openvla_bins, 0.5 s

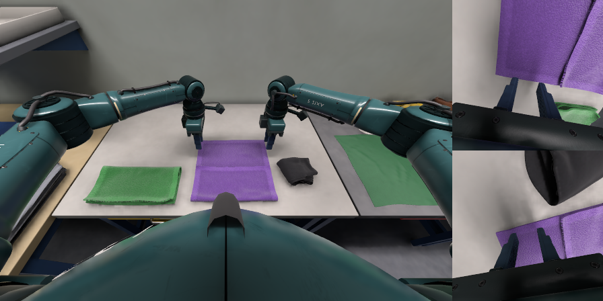R 160 -30 615, 0 72 69, -1 69 -72, 34. L -102 -31 615, 0 72 70, 0 70 -72, 34. Base. Head 0 50. Camera 1309, 0 -64 -77

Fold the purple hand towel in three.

128 105 152 134 128 128 79 128 104 152 134 128 128 78 128 128 128 128 128
